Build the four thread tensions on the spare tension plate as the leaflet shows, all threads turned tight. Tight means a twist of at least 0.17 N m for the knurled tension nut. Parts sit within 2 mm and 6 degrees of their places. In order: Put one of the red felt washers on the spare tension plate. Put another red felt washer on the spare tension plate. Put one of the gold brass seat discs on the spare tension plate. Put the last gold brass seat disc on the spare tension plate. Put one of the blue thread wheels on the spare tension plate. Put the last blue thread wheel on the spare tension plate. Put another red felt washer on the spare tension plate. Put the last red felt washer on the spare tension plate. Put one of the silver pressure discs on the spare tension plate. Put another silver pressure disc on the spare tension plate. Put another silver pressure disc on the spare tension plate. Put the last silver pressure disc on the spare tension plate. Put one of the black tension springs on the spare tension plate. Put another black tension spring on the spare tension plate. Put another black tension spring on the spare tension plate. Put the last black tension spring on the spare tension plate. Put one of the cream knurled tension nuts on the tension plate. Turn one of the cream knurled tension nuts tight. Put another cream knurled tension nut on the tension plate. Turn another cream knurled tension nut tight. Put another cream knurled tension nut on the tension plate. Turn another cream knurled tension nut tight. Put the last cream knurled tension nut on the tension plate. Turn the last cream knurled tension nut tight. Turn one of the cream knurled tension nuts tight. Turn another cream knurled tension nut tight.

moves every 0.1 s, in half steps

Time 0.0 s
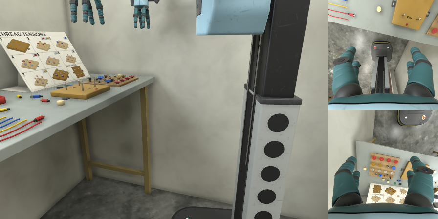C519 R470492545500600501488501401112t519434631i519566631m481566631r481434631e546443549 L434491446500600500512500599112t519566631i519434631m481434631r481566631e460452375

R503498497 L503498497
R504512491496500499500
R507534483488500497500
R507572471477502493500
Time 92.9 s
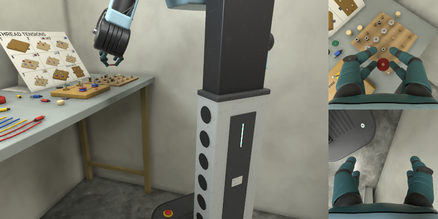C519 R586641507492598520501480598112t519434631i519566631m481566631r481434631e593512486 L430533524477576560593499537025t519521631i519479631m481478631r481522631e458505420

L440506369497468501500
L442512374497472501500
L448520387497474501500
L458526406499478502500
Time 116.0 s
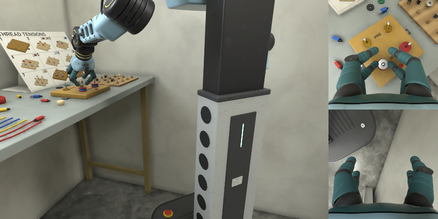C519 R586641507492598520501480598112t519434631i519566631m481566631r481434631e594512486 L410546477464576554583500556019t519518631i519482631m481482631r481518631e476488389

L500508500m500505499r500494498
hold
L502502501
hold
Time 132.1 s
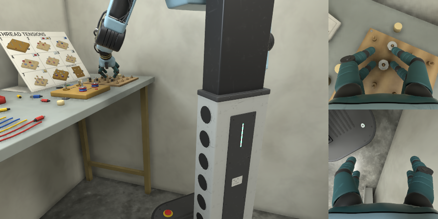C519 R586641507492598520501480598112t519434631i519566631m481566631r481434631e594512486 L420554563493577564599500510034t519525631i519475631m481475631r481525631e449503456

hold
hold
Lt500495500i500505500m500505500r500495500
L501500498
Lt500495500m500505500r500495500e492496499
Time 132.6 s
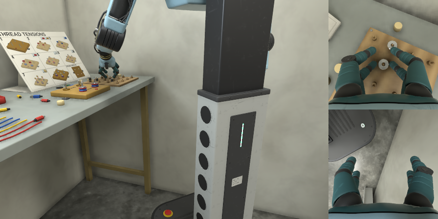C519 R586641507492598520501480598112t519434631i519566631m481566631r481434631e594512486 L420554562493577564599500510027t519521631i519478631m481478631r481521631e449503456

Lt500499500m500502500r500498500
Lt500495499i500507498m500507498r500493498
Li500508498m500508498r500492498
Lt500495499
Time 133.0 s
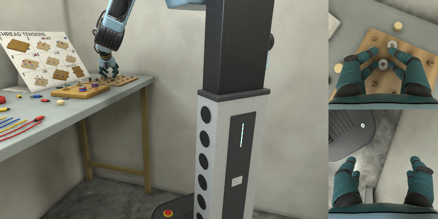C519 R586641507492598520501480598112t519434631i519566631m481566631r481434631e593512486 L420554562493577564599500510016t519517630i519484630m481482631r481519631e448503455

L501498498r500493498
L501492498t500503501i500496502m500500501r500499501
L501484498
L501468498t500503501
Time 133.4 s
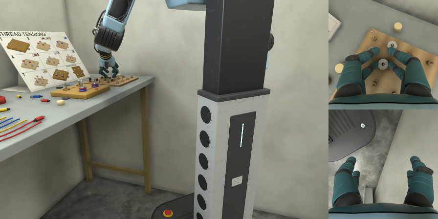C519 R586641507492598520501480598112t519434631i519566631m481566631r481434631e593512486 L420553562493577564599500510017t519517631i519484630m481481632r481519632e448503455

L500452494
L491434473r500498499
L481424445501498498500m500502499
L468428408501492498500
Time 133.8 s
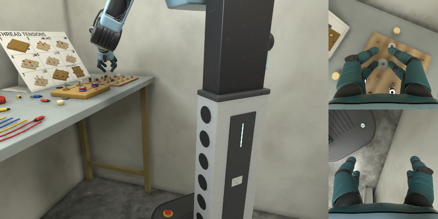C519 R586641507492598520501480598112t519434631i519566631m481566631r481434631e593512486 L418543558493577564599500511019t519518631i519483631m481481632r481519632e445502450

L457440380500486500500m500503499r500498499
L452458361500480500500
L448470355500476500500
L446480354500472500500m500503499
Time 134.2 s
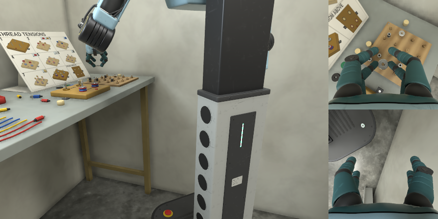C519 R586641507492598520501480598112t519434631i519566631m481566631r481434631e593512486 L410535536486576563598500521019t519518631i519483631m481481631r481519631e444501430

L446486354500470500500r500497499
L445494351498468499500
L445500349497468501500m500503499
L447508352497470501500
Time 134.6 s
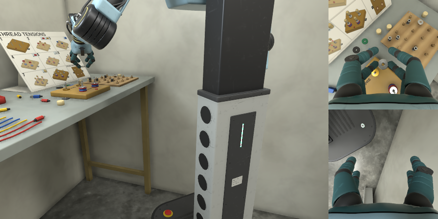C519 R586641507492598520501480598112t519434631i519566631m481566631r481434631e593512486 L400533510476576560592499539019t519518631i519483631m481481631r481519631e450498411

L449514357499472502500
L455528375497474501500
L462538399497478501500
L476546437498484499500m500504499r500496499
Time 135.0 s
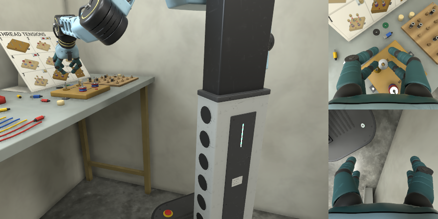C519 R586641507492598520501480598112t519434631i519566631m481566631r481434631e593512486 L391537488467576555585500552019t519518631i519483631m481481631r481519631e459495399

L488548470
L497534490
hold
L503504499499500502500
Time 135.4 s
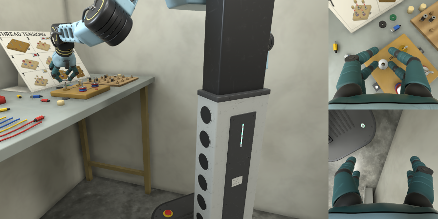C519 R586641507492598520501480598112t519434631i519566631m481566631r481434631e593512486 L390543484465577554583499555019t519518631i519483631m481481631r481519631e461495399

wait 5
Lr500495499
Lm500505499
hold
hold
Lm500505498
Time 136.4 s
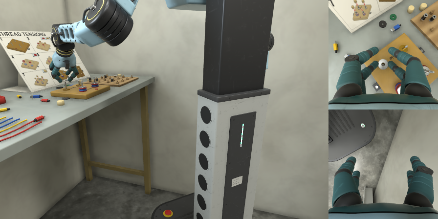C519 R586641507492598520501480598112t519434631i519566631m481566631r481434631e593512486 L390543484464577554583500555019t519518631i519483631m481482631r481518631e462495399

hold
L501498503r500495498
hold
hold
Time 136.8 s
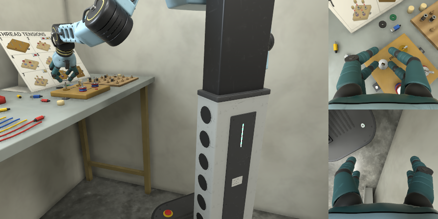C519 R586641507492598520501480598112t519434631i519566631m481566631r481434631e593512486 L390543484464577554583500555019t519518631i519483631m481482631r481518631e461495399

hold
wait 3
L501500498m500505499
L501502496
Le496494494
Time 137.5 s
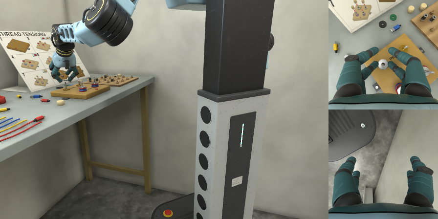C519 R586641507492598520501480598112t519434631i519566631m481566631r481434631e593512486 L390543484464577554583500555019t519518631i519483631m481482631r481518631e462495399

L501500496r500495499
hold
hold
Lr500494499
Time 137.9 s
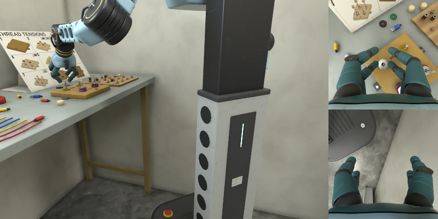C519 R586641507492598520501480598112t519434631i519566631m481566631r481434631e594512486 L389544484464577554583500555019t519518631i519483631m481482631r481518631e461495398

hold
hold
Lm500506498
hold
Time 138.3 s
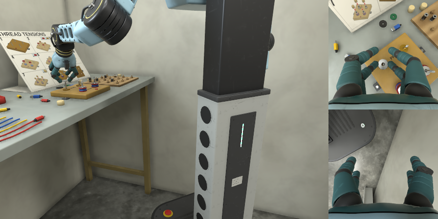C519 R586641507492598520501480598112t519434631i519566631m481566631r481434631e594512486 L389544484464577554583500555019t519518631i519483631m481482631r481518632e461495398

Lr500494498
hold
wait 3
Lr500494497
hold
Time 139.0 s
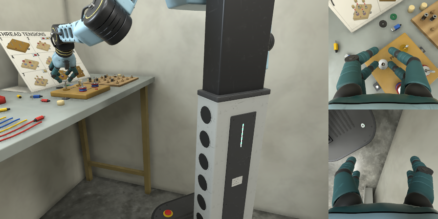C519 R586641507492598520501480598112t519434631i519566631m481566631r481434631e594512486 L390544484464577554583500555019t519518631i519483631m481482631r481518631e461495398

hold
hold
L502500501
L504502501
L504506501
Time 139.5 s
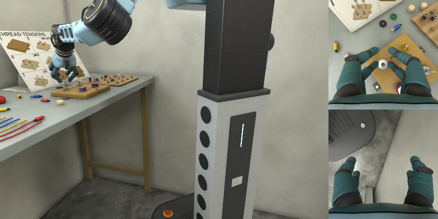C519 R586641507492598520501480598112t519434631i519566631m481566631r481434631e594512486 L390544484464577554583500555019t519518631i519483631m481482631r481518631e461495399

L502508501
L502508501r500494499
L500508500m500506498
L502512501
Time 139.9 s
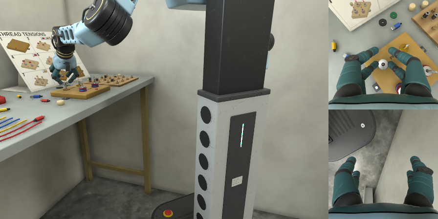C519 R586641507492598520501480598112t519434631i519566631m481566631r481434631e594512486 L390545484464577553583500555019t519518631i519483631m481482631r481518631e461495399

L502514501
L502516501
L502516501
L502514501
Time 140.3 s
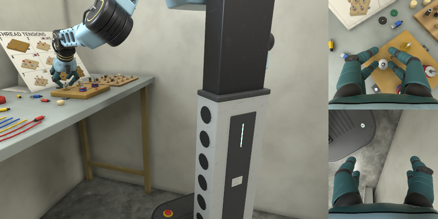C519 R586641507492598520501480598112t519434631i519566631m481566631r481434631e594512486 L390548484464577554583500555019t519518631i519483631m481482631r481518631e462496400

L500512500
L501510498
L503508499m500507499
L502506501
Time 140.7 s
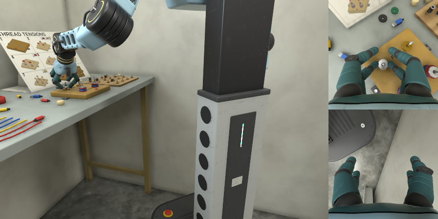C519 R586641507492598520501480598112t519434631i519566631m481566631r481434631e594512486 L390550484464577554583500555019t519518631i519483631m481482631r481518631e462496400

L502502501
hold
Lm500507498r500494498
hold
